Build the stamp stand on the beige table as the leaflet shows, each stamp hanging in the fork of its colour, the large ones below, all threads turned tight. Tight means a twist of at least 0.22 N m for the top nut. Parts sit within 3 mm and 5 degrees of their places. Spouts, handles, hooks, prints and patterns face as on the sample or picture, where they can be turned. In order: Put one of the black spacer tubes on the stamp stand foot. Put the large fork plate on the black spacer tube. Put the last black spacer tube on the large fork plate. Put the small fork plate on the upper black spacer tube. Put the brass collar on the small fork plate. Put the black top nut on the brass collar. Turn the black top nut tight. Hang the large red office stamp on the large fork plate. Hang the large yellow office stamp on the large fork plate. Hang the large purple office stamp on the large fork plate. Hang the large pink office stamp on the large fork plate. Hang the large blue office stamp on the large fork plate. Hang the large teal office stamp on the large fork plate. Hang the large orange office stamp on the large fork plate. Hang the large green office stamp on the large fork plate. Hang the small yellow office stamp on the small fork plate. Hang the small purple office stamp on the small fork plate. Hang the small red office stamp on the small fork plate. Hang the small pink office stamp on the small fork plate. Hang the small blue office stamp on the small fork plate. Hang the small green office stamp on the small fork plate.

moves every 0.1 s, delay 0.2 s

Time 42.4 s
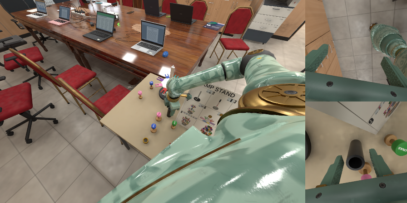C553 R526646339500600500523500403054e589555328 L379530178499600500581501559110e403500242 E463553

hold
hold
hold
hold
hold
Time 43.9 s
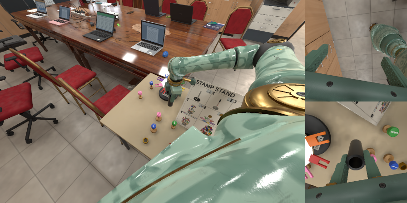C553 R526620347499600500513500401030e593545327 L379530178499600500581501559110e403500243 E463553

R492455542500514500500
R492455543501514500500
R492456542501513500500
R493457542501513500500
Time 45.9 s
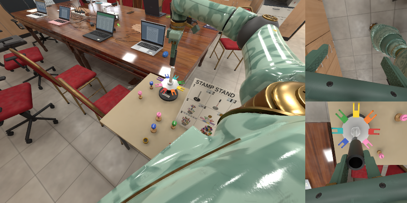C553 R528581388500600500465500406030e578534336 L379530178499600500581501559110e403500243 E463553

R500510499
R500507500
R500504499
R500501499500500500500
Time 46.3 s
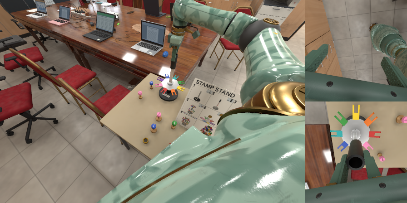C553 R529586388500600500465500406030e580536335 L379530178499600500581501559110e403500242 E463553

hold
hold
R500506499
R500514499
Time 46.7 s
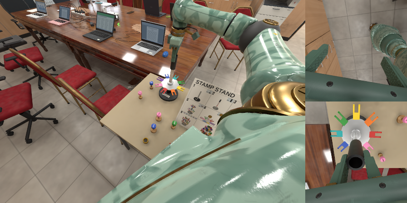C553 R529586388500600500465500406030e580536335 L379530178499600500581501559110e403500242 E463553

R500526499
R500537499
R500543499e499511500
R500542499
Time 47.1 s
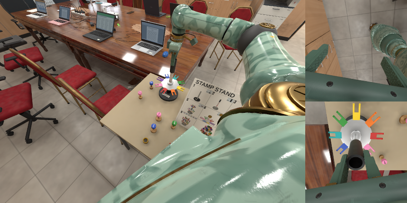C553 R529595388500600501464500407030e580539335 L379530178499600500581501559110e403500243 E463553

R500535499
R500527499
R500516499
R500508499
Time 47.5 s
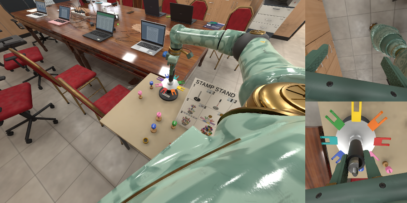C553 R529611388500600500464500407030e579543335 L380530178499600500581501559110e403499242 E463553

R500503499
hold
hold
R500500500
hold
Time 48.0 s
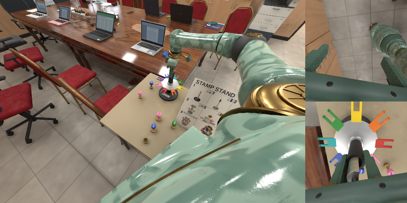C553 R529614388500600500465500407030e579545336 L380530178499600500581501559110e403500242 E463553

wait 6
R500500500500500500513
hold
hold
R500497499
R501493499
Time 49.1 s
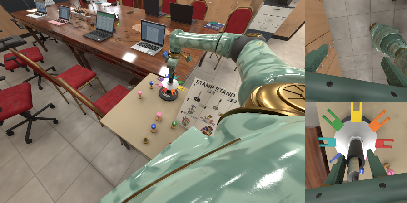C553 R529614388500600500465500407043e578545336 L380530178499600500581501559110e403500242 E463553

R501485498
R502478498500500500510
R508477493500501500500
R516483484499503500519
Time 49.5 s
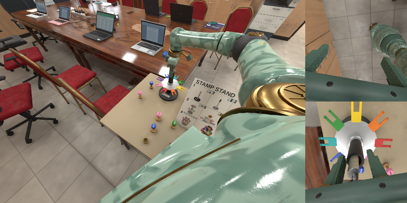C553 R529611387500600500464500407043e579544335 L380530178499600500581501559110e403500242 E463553

R517493469497510501500
R513504454494518502500
R506512444491524502500
R499515439489528502500
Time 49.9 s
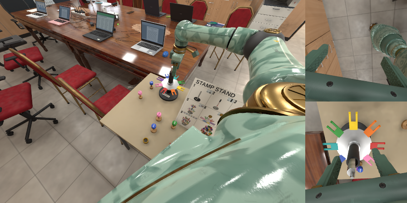C553 R534604381499600499458498409064e588541331 L380530178499600500581501559110e403500242 E463553

R495516436489530501500
R495516435488530500500
R495516435487530500500
R495515436487530499500
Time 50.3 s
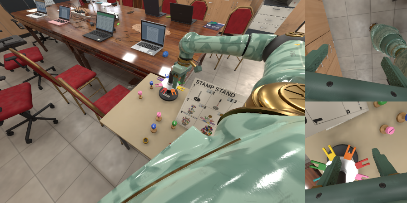C553 R535610356494599487427487433064e598541324 L380530178499600500581501559110e403500242 E463553

R496518436487529498500
R497521438487527497500
R498526441487526496500
R500531444487524496500
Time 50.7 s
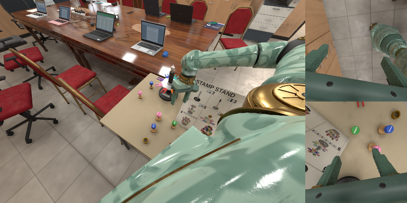C553 R533617329488596474406480472064e604541318 L380530178499600500581501559110e403500242 E463553

R501535446488523496500
R502537448488521495500
R503536449488520495500
R503535451489520494500
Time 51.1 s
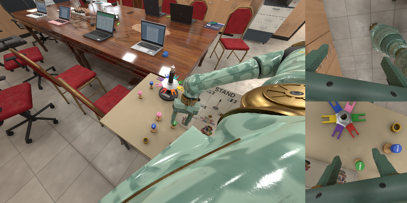C553 R533630305482591463402485511064e605543317 L380530178499600500581501559110e403500242 E463553

R503528460491516495500e489516507
R502519473494511497500
R501510486497506498500
R501504494498502499500
